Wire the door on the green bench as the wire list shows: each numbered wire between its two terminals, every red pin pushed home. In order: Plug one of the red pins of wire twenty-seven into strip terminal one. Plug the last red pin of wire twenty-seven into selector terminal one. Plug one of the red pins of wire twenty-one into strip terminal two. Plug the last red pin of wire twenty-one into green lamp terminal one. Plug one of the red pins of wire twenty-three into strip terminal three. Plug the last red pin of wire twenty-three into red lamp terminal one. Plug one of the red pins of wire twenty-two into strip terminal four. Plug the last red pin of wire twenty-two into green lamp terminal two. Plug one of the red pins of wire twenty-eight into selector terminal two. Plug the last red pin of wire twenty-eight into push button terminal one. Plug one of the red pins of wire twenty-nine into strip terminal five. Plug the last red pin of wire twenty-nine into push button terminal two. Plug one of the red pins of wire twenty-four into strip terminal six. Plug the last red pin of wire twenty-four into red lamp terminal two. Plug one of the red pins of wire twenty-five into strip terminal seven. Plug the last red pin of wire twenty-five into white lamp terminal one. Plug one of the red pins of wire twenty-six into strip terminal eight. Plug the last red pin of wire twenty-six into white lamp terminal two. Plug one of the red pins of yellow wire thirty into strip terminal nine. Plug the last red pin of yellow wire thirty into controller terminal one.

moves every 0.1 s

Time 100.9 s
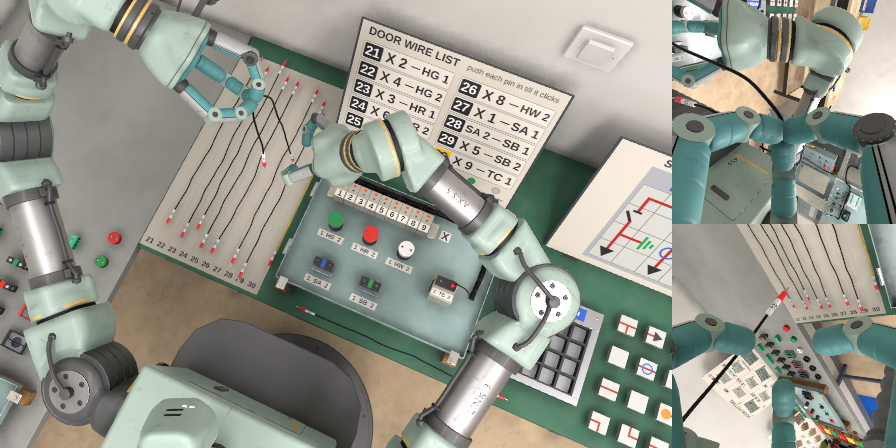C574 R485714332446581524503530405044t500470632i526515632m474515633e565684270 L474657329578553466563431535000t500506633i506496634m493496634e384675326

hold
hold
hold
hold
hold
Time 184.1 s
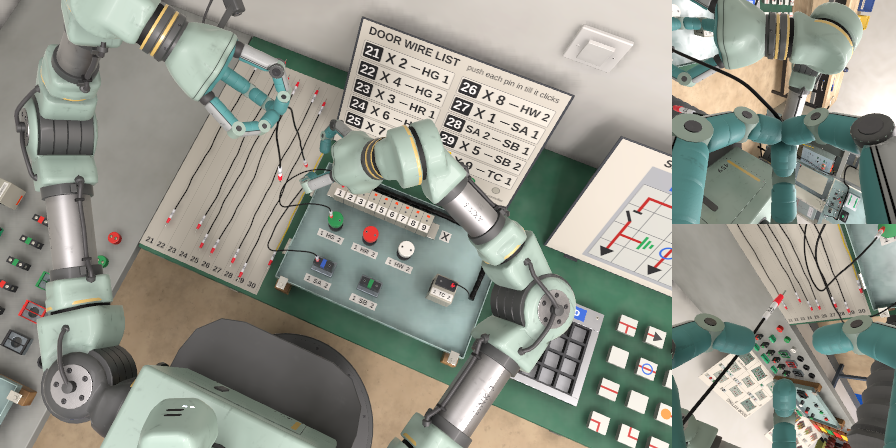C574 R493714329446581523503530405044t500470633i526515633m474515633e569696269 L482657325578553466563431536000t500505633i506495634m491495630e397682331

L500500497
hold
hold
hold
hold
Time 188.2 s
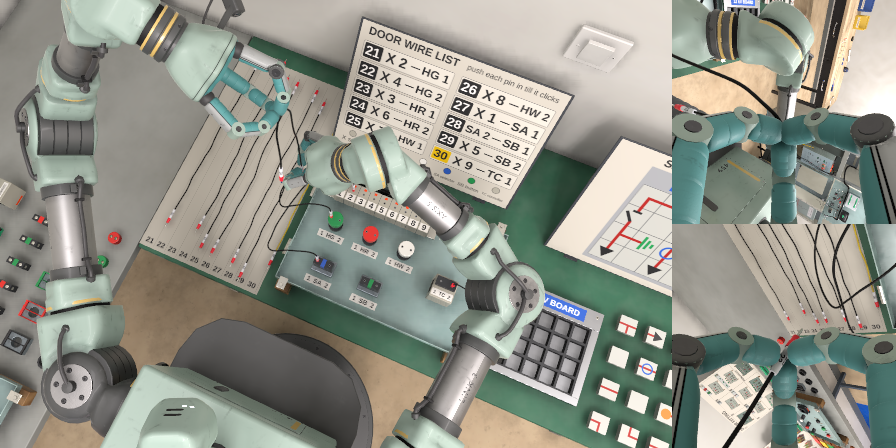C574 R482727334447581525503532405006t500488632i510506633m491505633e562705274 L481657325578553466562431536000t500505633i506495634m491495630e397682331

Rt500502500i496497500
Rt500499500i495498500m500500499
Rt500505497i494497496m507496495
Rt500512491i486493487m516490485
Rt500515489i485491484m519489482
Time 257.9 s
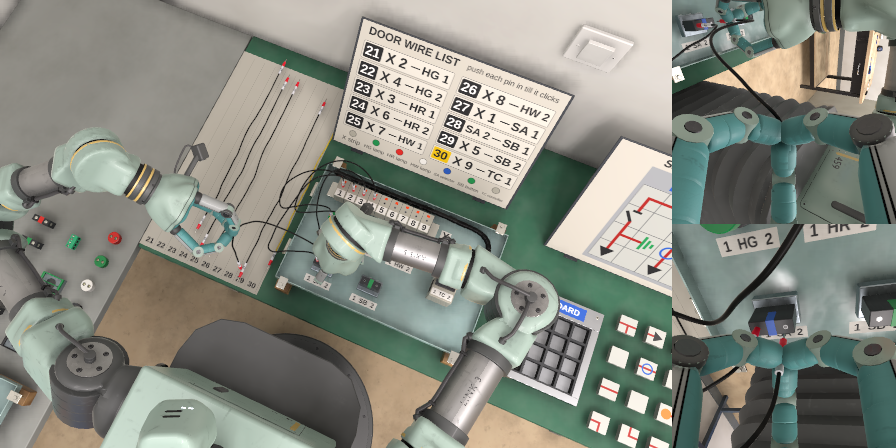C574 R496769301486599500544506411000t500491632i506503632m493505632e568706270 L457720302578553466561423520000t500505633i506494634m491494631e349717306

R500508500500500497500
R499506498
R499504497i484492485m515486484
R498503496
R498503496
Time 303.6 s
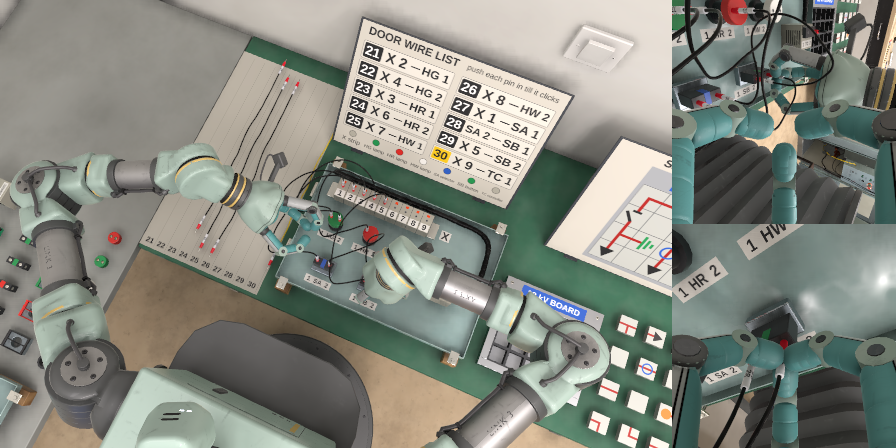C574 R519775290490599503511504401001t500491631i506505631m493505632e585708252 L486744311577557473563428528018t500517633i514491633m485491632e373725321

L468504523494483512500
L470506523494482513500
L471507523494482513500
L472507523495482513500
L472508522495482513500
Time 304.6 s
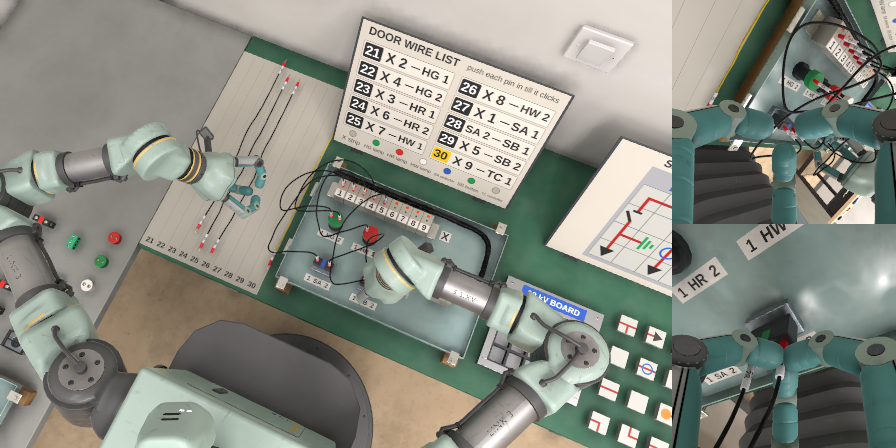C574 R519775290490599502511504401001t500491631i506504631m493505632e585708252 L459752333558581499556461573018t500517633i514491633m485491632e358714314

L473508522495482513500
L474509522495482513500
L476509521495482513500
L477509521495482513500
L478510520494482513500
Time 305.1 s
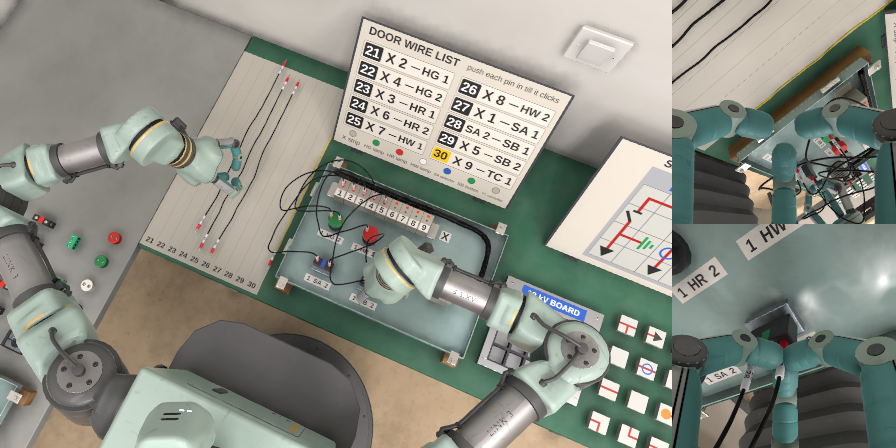C574 R519775290490599502511504401001t500491631i506504631m493505632e585708252 L446757343541591506539477589018t500517633i514491633m485491632e357711314

L479511520494482513500
L481512519495482513500
L483513518495482513500
L486514517495482513500
L489516517495482512500
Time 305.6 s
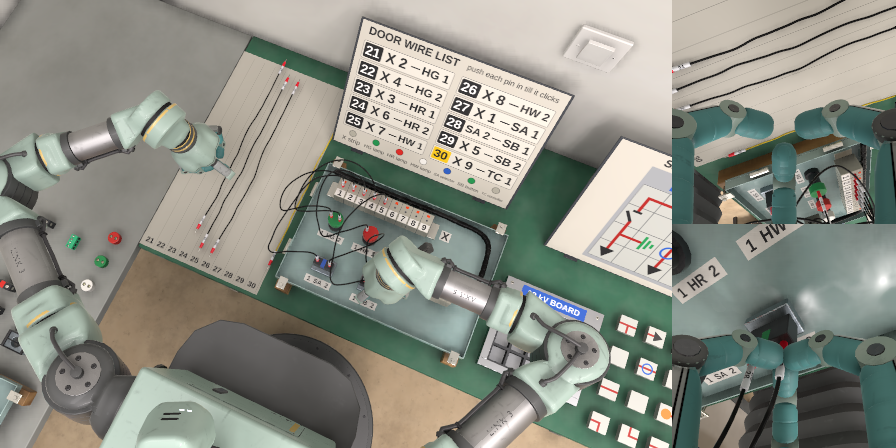C574 R519775290490599502511504401000t500491631i506504631m493505632e585708252 L438763351521598506516491598018t500517633i514491633m485491632e361710318

L491517516495482512500
L493518515495482513500
L493518514495483513500
L494517512495484512500
L496511508497489508500
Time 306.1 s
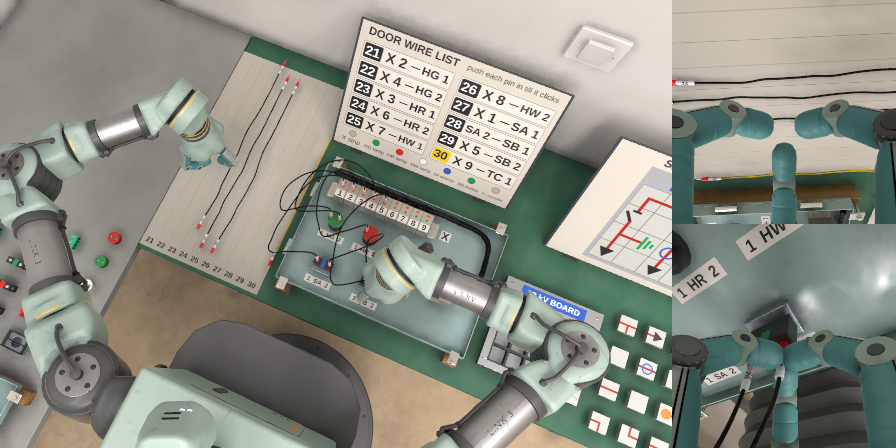C574 R519775290489599502511503401000t500491631i506504631m493505632e585708252 L433772358502600501490500600018t500517633i514491633m485491632e370711323

hold
hold
hold
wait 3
L502499500
hold
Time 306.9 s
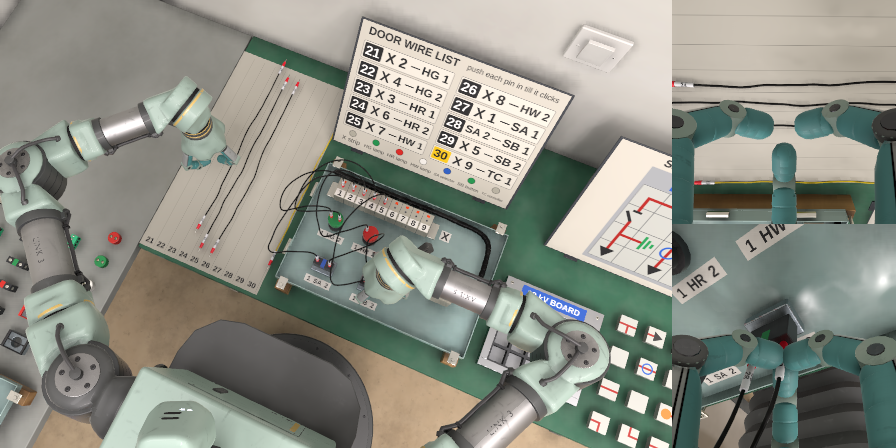C574 R519775290490599502511503401000t500491631i506504631m493505632e585709252 L433772358500600500488500599018t500517633i514491633m485491632e372711324

L502500500
hold
hold
hold
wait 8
R501502499t500516488i481489481m521487479 L501502499500507500500
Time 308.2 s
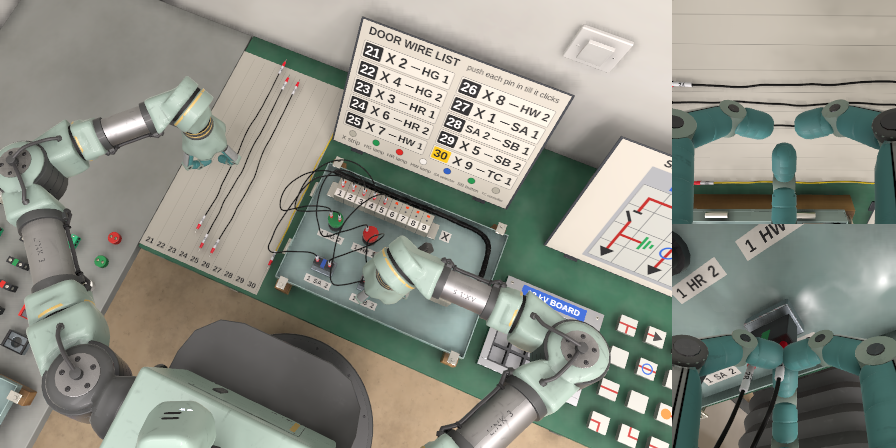C574 R519775290490599502511503401000t500491631i506504631m493505632e585709252 L433773359500600500488500599018t500517633i514491633m485491632e372711324

R501499499t500507495i490494493m511493492 L501505499500515500500
R501498499t500499500i499500500m501500500 L502508499500521500500
Rt500498500i501501500m499501500 L502507499500523500500
Rt500497500i503501500m497501500 L502507499500523500500
R500496499t500500499i501500500m500499500 L501507498500522500500
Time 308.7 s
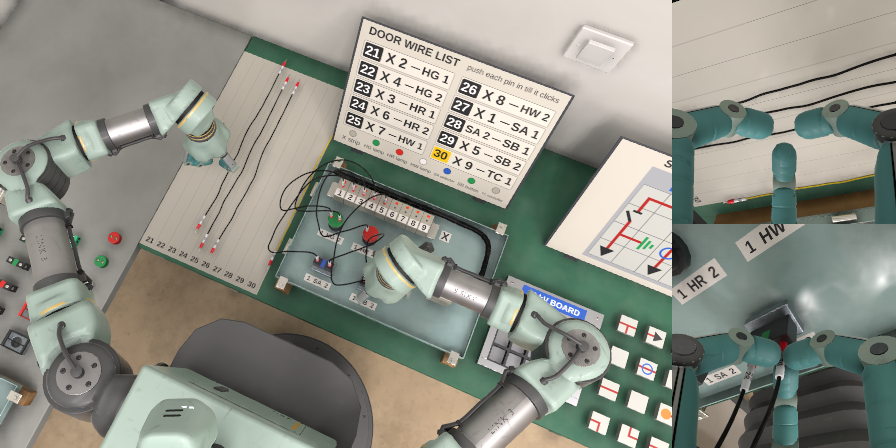C574 R519775290490599502511503401005t500488631i508505631m492506632e585708252 L434776359500600500520500598018t500517633i514491633m485491632e373711324

R501485498t500498500i502501500m498501500 L501508498500522500500
R501472498t500489501i510506501m488506500 L500508498500522500500
R502462498t500481502i518510501m479511499 L501508499500522500500
R502460498t500480507i523513510m476513509 L501508499500522500500
R502464498500500501500t500476513i522513513m480511513 L501508499500522500500
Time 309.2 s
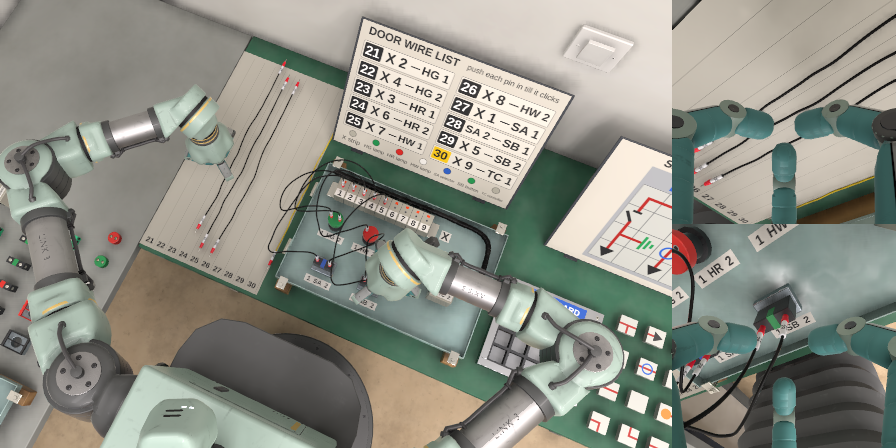C574 R520762290490599502511503401049t500468637i527516638m470517638e586701252 L434781359500600500551500586018t500517633i514491633m485491632e374712324

R502471497t500483512i517510512m485508512 L501508499500522500500
R503477497501500502500 L501508499500522500500
R503479497501500502500 L501508499501522500500
R503480498501500503500 L501508499501522499500
R502480498501500503500t500499500 L501508498500522499500
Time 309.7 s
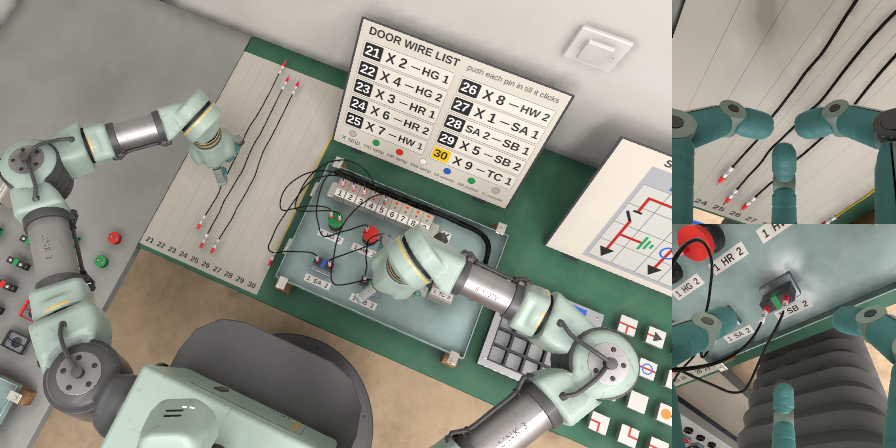C574 R521752289486599503511505401077t500454647i541524647m459523646e587695249 L435785359500600500577500564018t500517633i514491633m485491632e374712324

R502480498 L501508498500522500500
R502480498501500502500 L501508499500522500500
R502480498501500502500 L501507499500522500500
R503479498502500503500 L501509499500522500500
R503479497502500503500 L501510499500522500500
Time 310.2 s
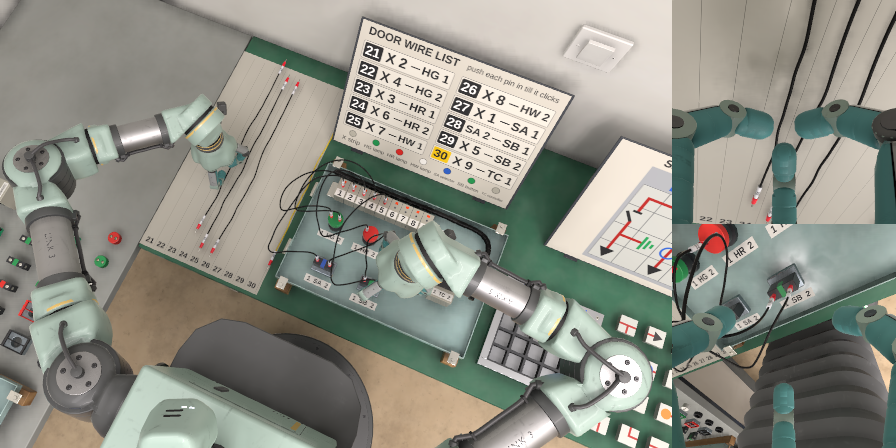C574 R522744289483598505510507401078t500453647i541524647m459523646e589691246 L435789359500600500594500534018t500517633i514491633m485491632e375713325

R503480497501500503500 L501512499500521500500
R502480497501500503500 L501513498500517500500
R502480498 L501515498500512500500
R502479499502500502500 L500515499501506500500
R502480499502500503500 L500514499t500495500i496502500m503502500
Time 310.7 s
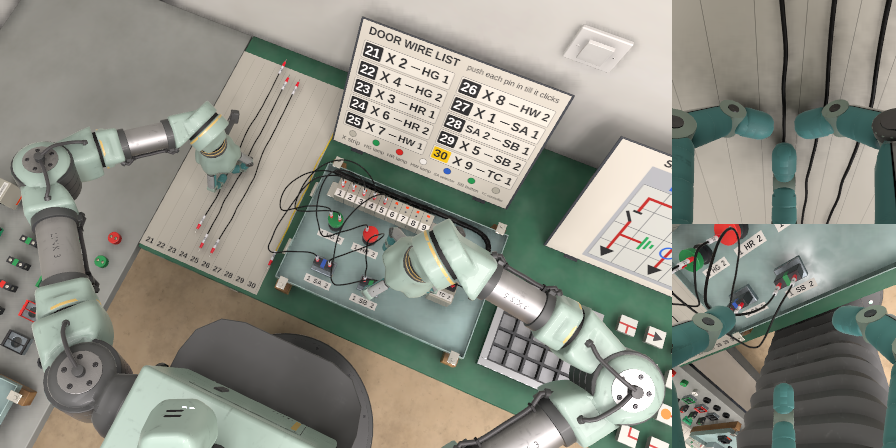C574 R523736289479598507510509401078t500453647i541524647m459523646e590688243 L436795359500600500599500514018t500517633i514491633m485491632e377715325

R502480501502500503500 L500509499i496503500m504502500
R501480504502500504500 L500504499500500500500t500495500i496503500m504502500
R500478511502500505500 Lt500495500i496503500m499499501
R498476519503500507500 Lt500496500i496502500
R494473533505500510500 Lt500496500i496502500
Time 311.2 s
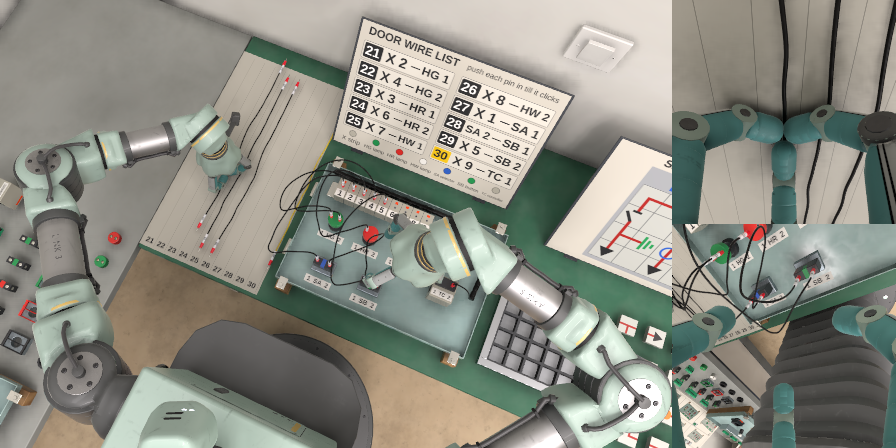C574 R523725293471595511509514401078t500453647i541524647m459523646e591685241 L436797359500600500599500513005t500508632i508495632m487493631e377717325

R491471544506500513500 L500501499t500496500i496502500
R490469551507500514500 Lt500496500i496503500
R490470551507500514500 Lt500495500i496503500
R492474544507500512500 Lt500495499i495504499
R493480534505501510500 Lt500498499i498502499m500500501
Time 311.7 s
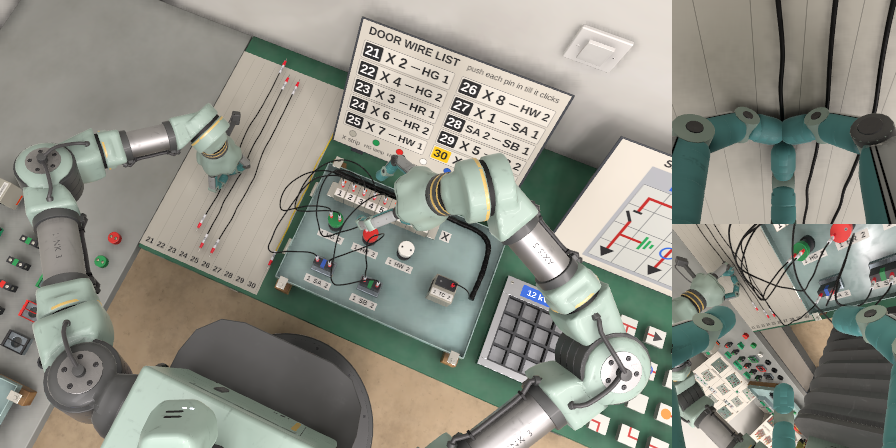C574 R518713315453586519505525403078t500453647i541524647m459523646e586686250 L436797359500600500599500513003t500505634i506495634m487492632e377716325

R496488519 Lt500496497i495504496m503503499
R498494508502501503500 L499501498t500495496i494505495m504503498
L499493498
R500499499501500500500 L499483498500501500500
L500471500500503500500
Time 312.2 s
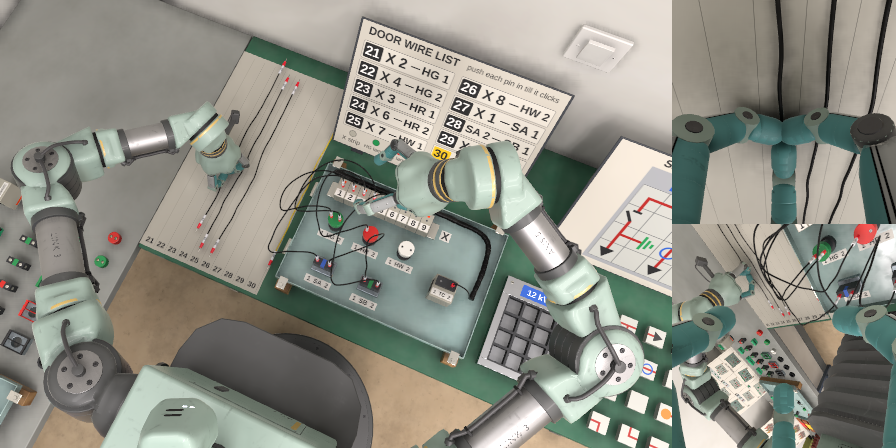C574 R517711319450584522504527404078t500453647i541524647m459523646e584686252 L436794359500600500599500513000t500505633i506495634m490494630e377715325

L501463501500505500500
L502456503500508500500
L503450504500511500500
L503445505500513500500
L503443506500513500500
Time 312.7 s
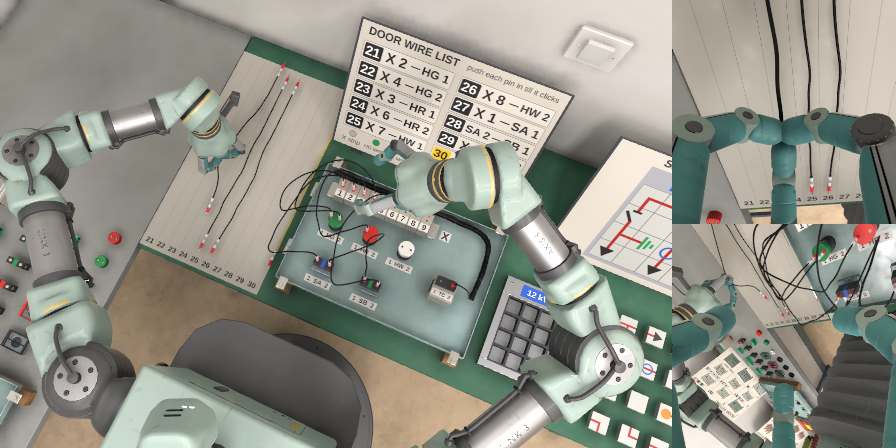C574 R517711319450584522504527404078t500453647i541524647m459523646e584686252 L436774361500600500600500498000t500505633i506495634m490494630e376705326

L503445506500512500500
L503450505500511500500
L502459503500510500500
L502469502500508500500
L501481501
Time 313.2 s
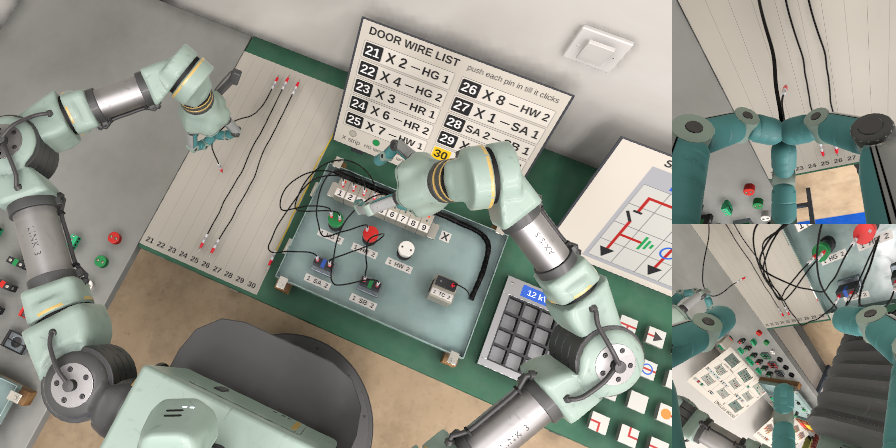C574 R517711319450584522504527404078t500453647i541524647m459523646e584686252 L437755363500600500598500482000t500505633i506495634m490494630e376693326

hold
hold
hold
L500499498
hold
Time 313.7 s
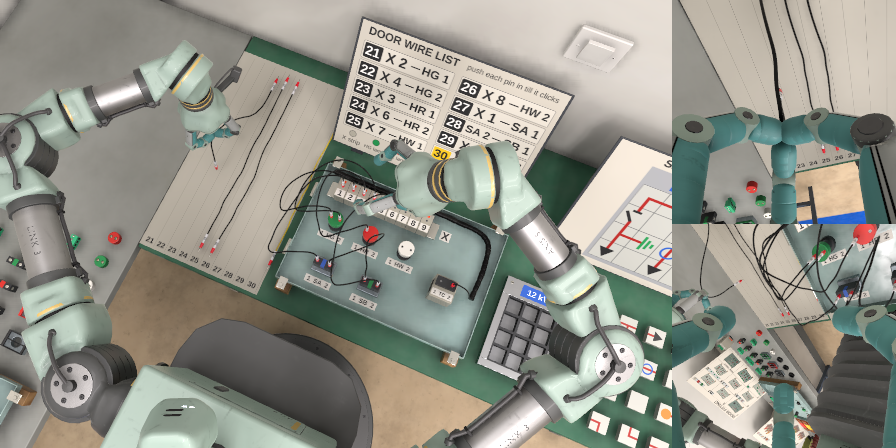C574 R517711319450584522504527404078t500453647i541524647m459523646e584686252 L437754363500600500598500482000t500505633i506495634m490494630e377692326

R501499498
R501499497
hold
hold
hold
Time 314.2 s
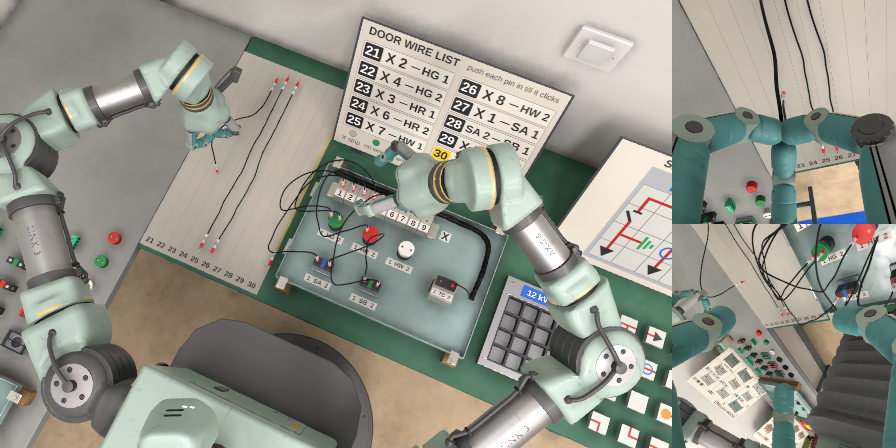C574 R517711318450584522504527404078t500453647i541524647m459523646e584686251 L437754363500600500598500482000t500505633i506495634m490494630e377692326

hold
hold
hold
L502486498498499497500
L503473498496499494500
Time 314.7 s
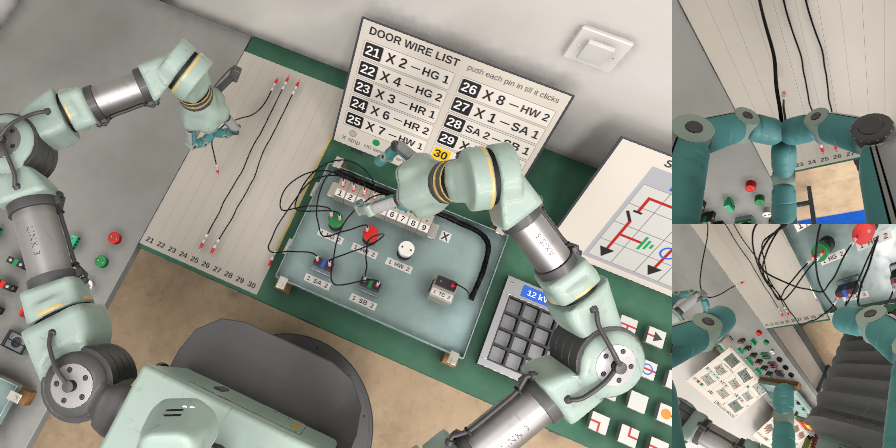C574 R517711319450584522504527404078t500453647i541524647m459523646e584686251 L438752363502600499598498482000t500505633i506495634m490494630e377692326

L505455497494498489500
L507446496493497487500
L508438496492496485500
L509435495491497484500
L508434496490497483500
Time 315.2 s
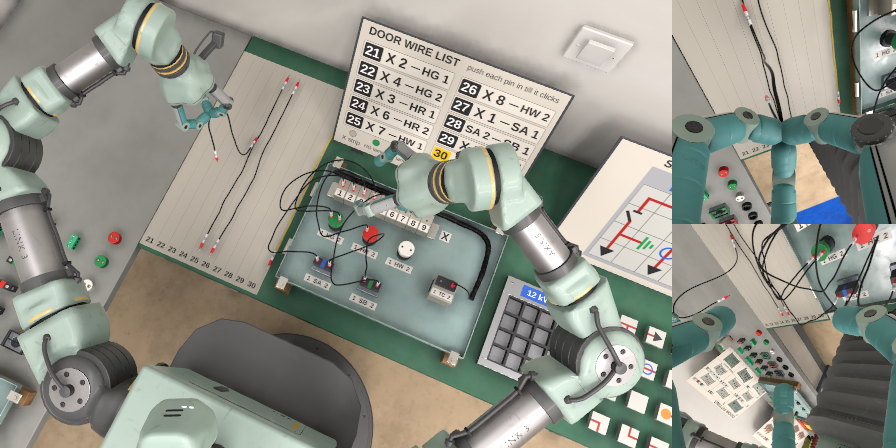C574 R517711318450584522504527404078t500453647i541524647m459523646e584686251 L441728362523596488596475488000t500505633i506495634m490494630e374685324

L509434495490497483500
L510435495491496484500
L512436493491496484500
L515437490491497484500
L519440486491497484500
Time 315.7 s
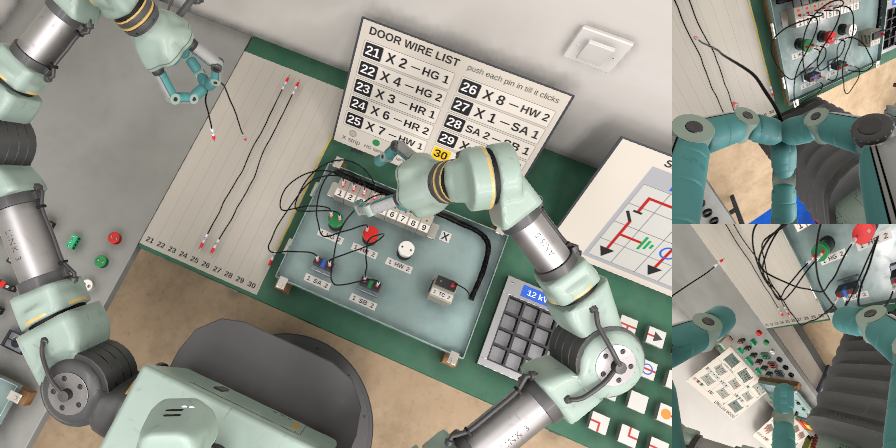C574 R517711319450584522504527404078t500453647i541524647m459523646e584686252 L447699359547585476587451499000t500505633i506495634m490494630e376677323

L524443481492497485500
L529447476492497487500
L534453472493497488500
L538458468494498490500
L542465465495498491500
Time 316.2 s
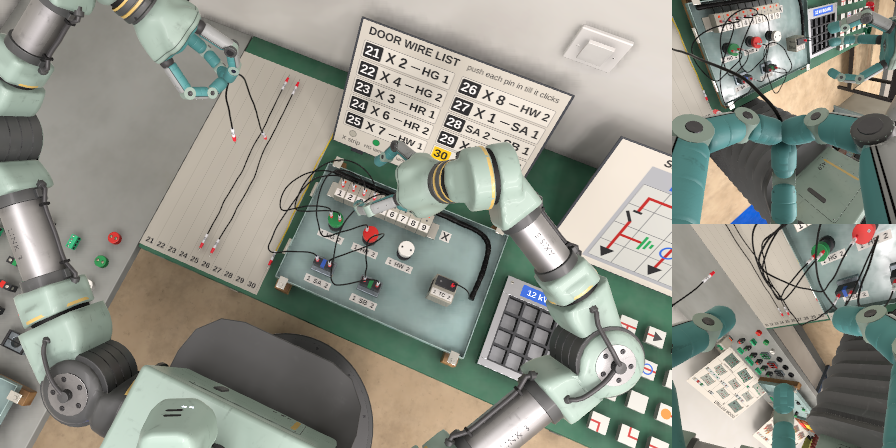C574 R517711319450584522504527404078t500453647i541524647m459523646e584686252 L461678348563571470576436509000t500505633i506495634m490494630e381673324

L544469463496498492500
L545472462496498492500
Rt500504498i496498498m504498499 L545474462496499493500
R498499500t500510492i490494489m511494490 L544475462496499493500
R496500501500500501500t500512489i490494489m510494490 L542476463496499493500
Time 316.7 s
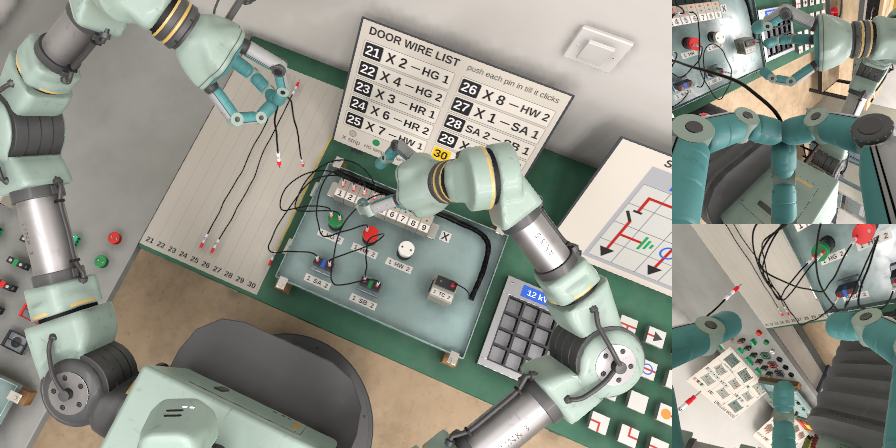C574 R517711319450584522504527404061t500461642i533519640m467519641e584686252 L481666332571562468569429514000t500505633i506495634m490494630e389672327

R494501501501500501500t500512489i491494490m510494489 L538477466497499494500e522494503
R493502501t500510496i494496499m506497499 L534479470497499495500
R493501501501500501500t500496503i498499497m501500497 L530482474498499495500
R493501501t500496501i499500498m501500498 L526484477498499496500
R493501502501500502500t500498497 L521488481498499496500
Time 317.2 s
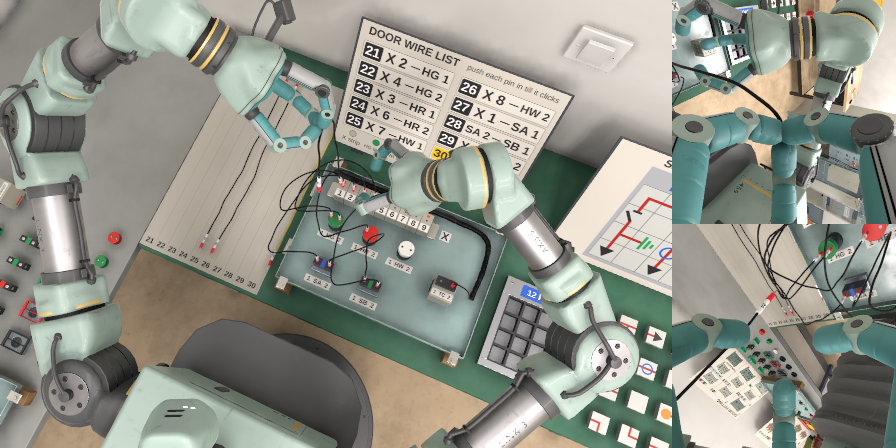C574 R514712320449583522503528404048t500466637i526515633m473516634e583688253 L496658321576556466563425518000t500505633i506495634m490494630e398670328

R493501502t500504495 L517489484
R493501502t500509495i489494494m509494494 L512492488499499498500
R493501501500500501500t500503499i500500499m500500499 L508494491499500498500
R493502501t500503498i494497497m506496497
R493502501501500501500t500498501i505503503m496502503 L501498497
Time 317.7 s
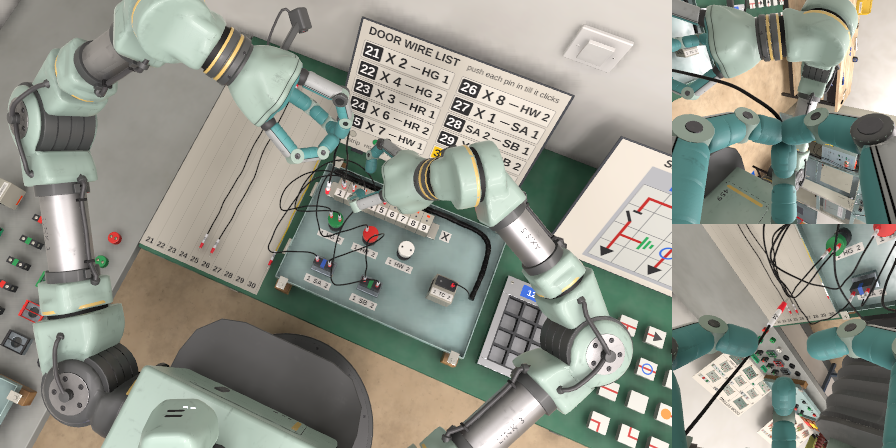C574 R511713321447582523503528404036t500472632i521513630m478512630e582689255 L501655317578553466561423520000t500505633i506495634m490494630e402669328

R493501502501500501500i504502502m497502502
R494501501t500498501
R496500500500500501500
hold
hold
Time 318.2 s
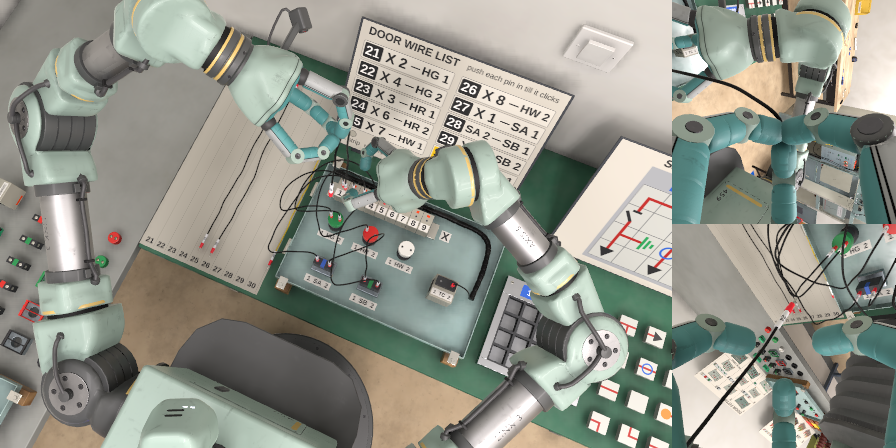C574 R509714322446581523503529404043t500470633i526515632m475515633e582690256 L501655317578553466561423520000t500505633i506495634m490494630e402669328

hold
hold
hold
L498499498
hold
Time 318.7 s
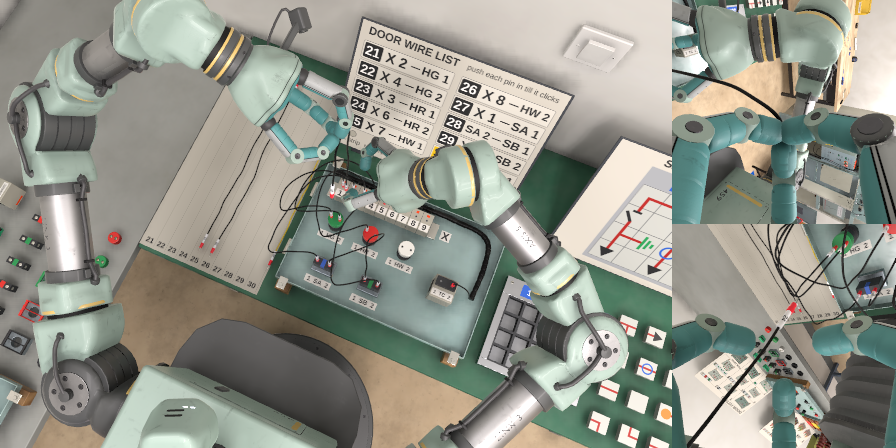C574 R510714322446581523503529404043t500470633i526515632m474515633e582690256 L500655317578553466561423520000t500505633i506495634m490494630e402669328

hold
hold
hold
R496509501502500501500t500502500i499500500m501499500
R492520504504500502500t500507498i493496497m508496497
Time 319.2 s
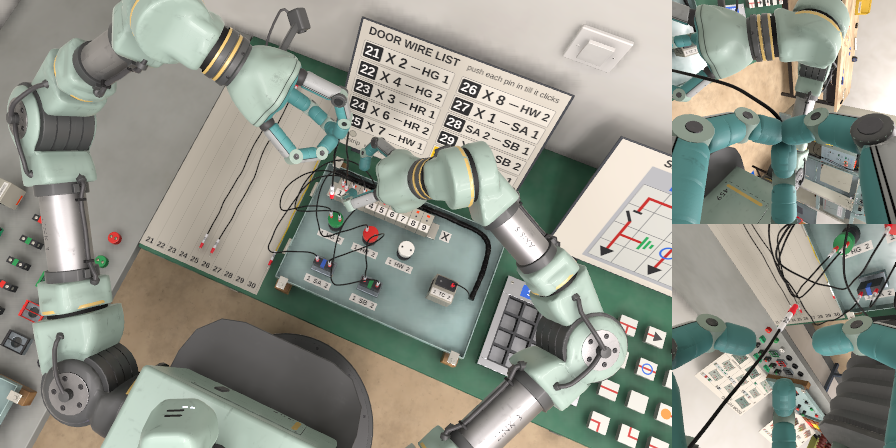C574 R509716322446580524502530405042t500471632i525515632m475514633e582691256 L500655316578553466561423520000t500505633i506495634m490494630e401669328

R488527506504500502500t500504500i497498500m503498500
R486524506504500501500t500505498i494496497m506496497
R484519506t500511495i486492492m514492492
R484514505t500501499i497498499m503498499
R489508503t500496503i504503504m495503504
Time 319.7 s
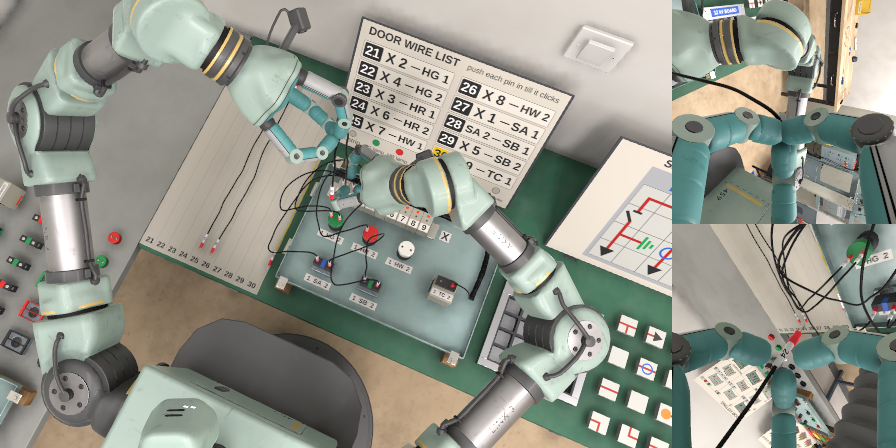C574 R503725326445579527502534406020t500480629i515509628m486508628e580699259 L500655316578553466561423520000t500505633i506495634m490494630e401669328

Ri508505506
Ri505503503
R500499499
hold
Rt500502500m501500500
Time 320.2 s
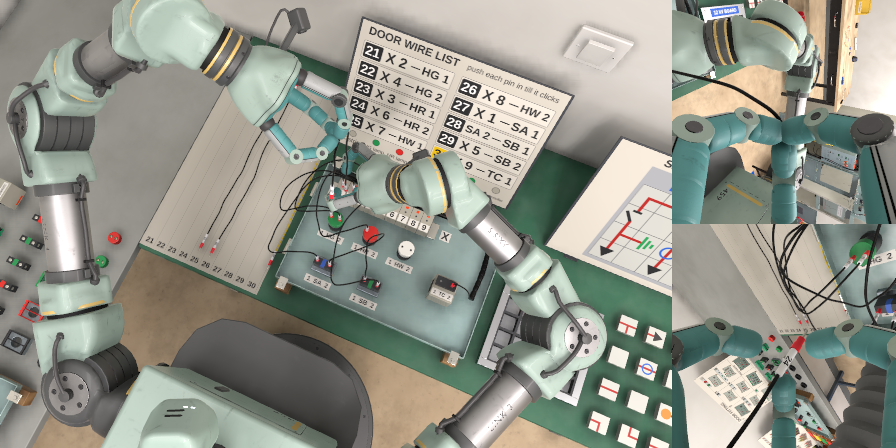C574 R502726326445579527502534406033t500475633i521513632m479512633e579699259 L500655316578553466561423520000t500505633i506495634m490494630e401669328

R499500498t500506498i495497498m506497497
R498501498t500504500i497498500m503498500
Rt500504500i496498500m504498500
Rt500503501i497498501m503498501
Rt500503500i496498500m504498500
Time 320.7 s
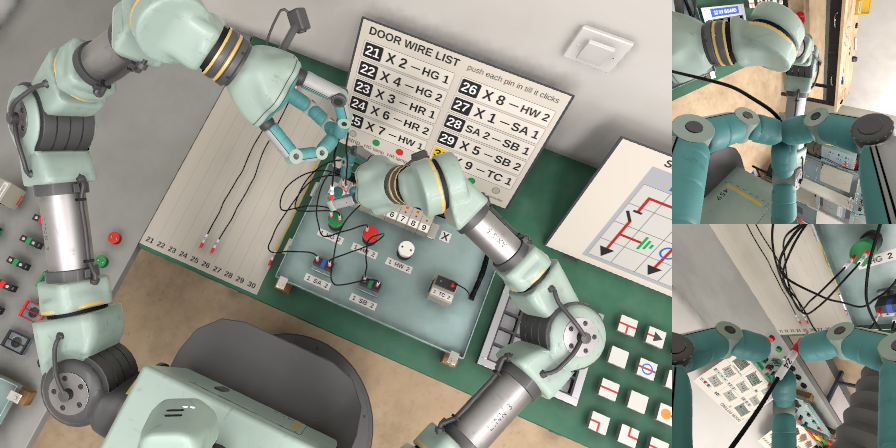C574 R502727326445579527502534406021t500482633i517510632m484509632e579700259 L500655316578553466561423520000t500505633i506495634m490494630e401669328

Rt500503500i496498500m504498500
Rt500504500i496497500m504498500
Rt500504500i496497500m504498500
Rt500504500i496497500m504497500
Rt500504500i496498500m504497500
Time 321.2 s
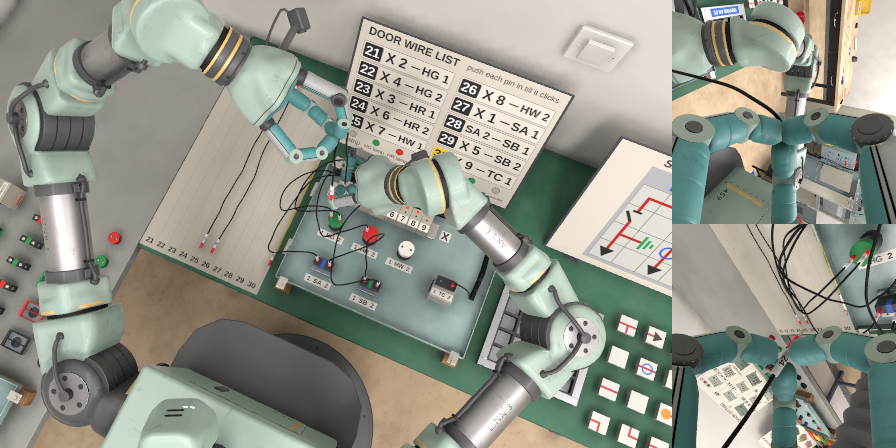C574 R502727326445579527502534406008t500487633i511506632m490506633e579700259 L500655316578553466561423520000t500505633i506495634m490494630e401669328

Rt500505500i496498500m504497500
Rt500505500i496498500m504498500
Rt500499500i496498500m500500499
Rt500503497i496498497m505497496
Rt500511491i487493488m514491487
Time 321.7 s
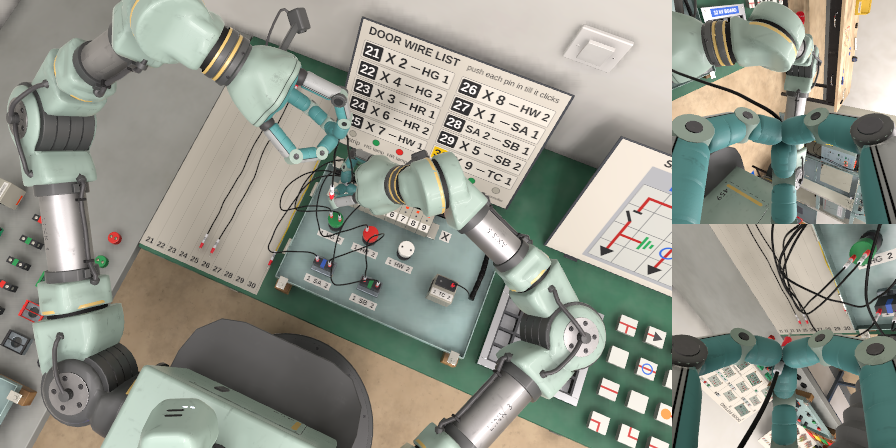C574 R502726326445579527502534406001t500490632i506504632m492505632e579700259 L500655316578553466561423520000t500505633i506495634m490494630e401669328

Rt500518486i481489480m521487479
Rt500513491i485491486m517489485
R501500499 L500501499
R510504501498500496500 L502510503
R520510503495500492500i484491485 L504521508
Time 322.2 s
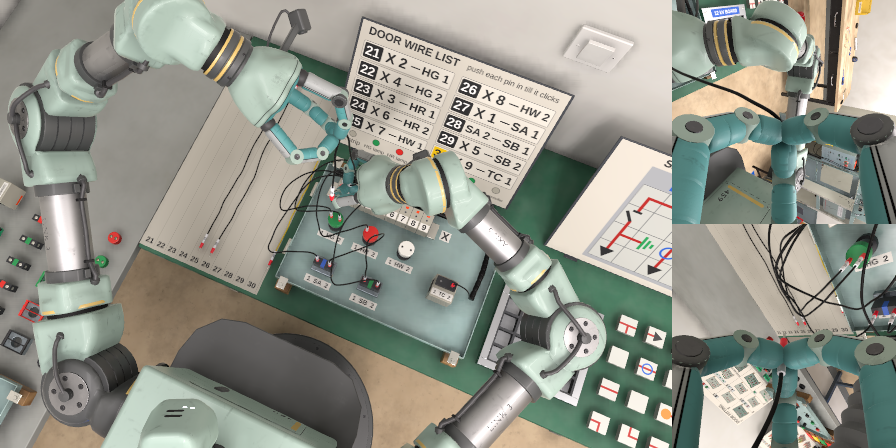C574 R503728326447580526503533406000t500492632i506504632m493505632e579699259 L501657317578553466561423520000t500505633i506495634m490494630e401669328

R529513506493500488500 L506530512
R532516507493501486500 L507534514
R533516507493501485500 L508535515
R533517506493500485500 L507536514
R532519506493500485500 L505538513
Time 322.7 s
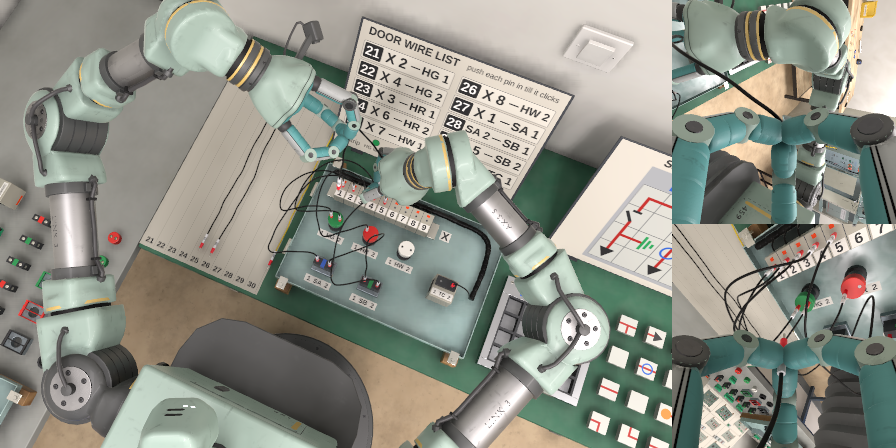C574 R518736330465592517508521403000t500492632i506504632m493505632e578693261 L504672324578553466561423520000t500505633i506495634m490494630e401679331

R530522506493500486500 L503541513
R525527505494500488500 L499545513
R520531504495500490500 L493550512
R513536502496500492500 L486554510
R508538500497501494500 L481556508
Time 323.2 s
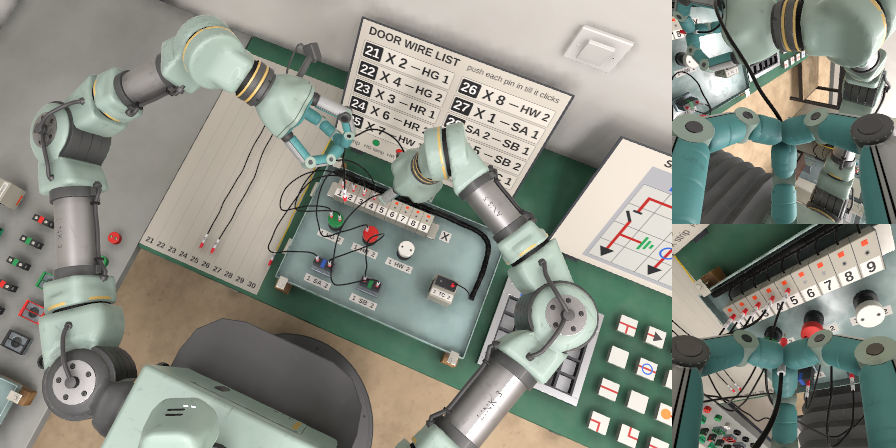C574 R528750332480598508511511401000t500492632i506504632m493505632e574692264 L502694330578553466561423520000t500505633i506495634m490494630e396693332

R504539499498501495500 L477556507
R502538499499500496500 L476556507
R502535499499500497500 L477553506
R502531500499500498500 L480546505
R502520499 L488530503
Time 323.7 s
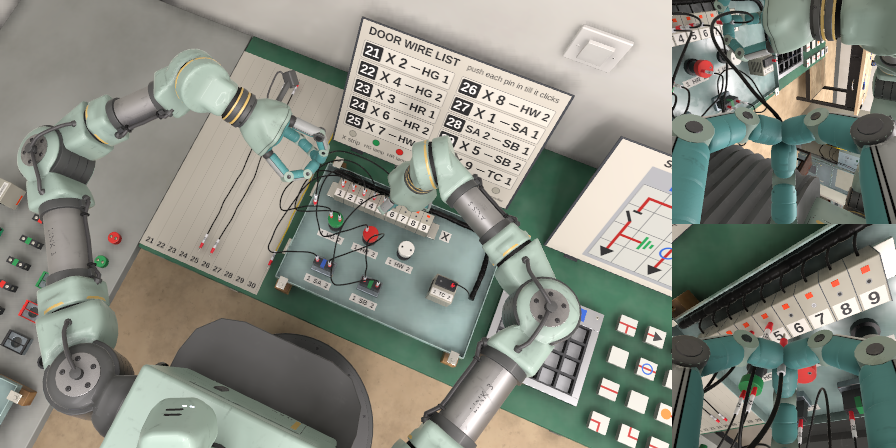C574 R530766332485599506511507401000t500492632i506504632m493505632e572700266 L492718333578552466561423520000t500505633i506495634m490494630e384708329

R501509499500500499500m516488485
hold
L501498498501500501500
hold
L500498498
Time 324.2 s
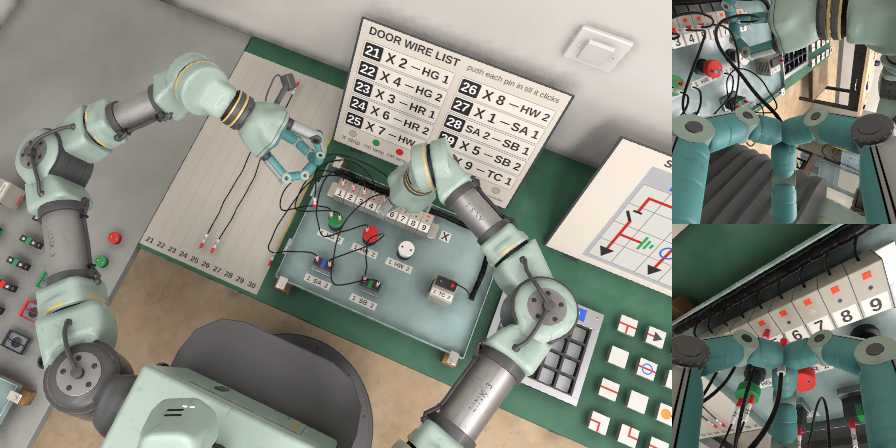C574 R530767332486599506511508401000t500492632i506504632m493505632e572701267 L491720334578553466561423519000t500505633i506495634m490494630e383709328

hold
hold
R500499498
L501498498
hold
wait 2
